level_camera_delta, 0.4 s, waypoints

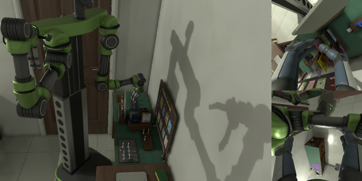R -394 463 907, 1 90 43, 8 42 -90, 126, tips 0 -75 146, 12 74 147, -12 74 147. L 98 1195 1600, -33 92 -19, 58 36 73, 12, tips 0 15 146, 12 -14 147, -12 -14 147. Base. Camera 2165, 5 56 82, 100 -9 0

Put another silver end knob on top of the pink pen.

R500500500500500500500 L476528334506532496501t500500500i500500500m500500500 B500500500
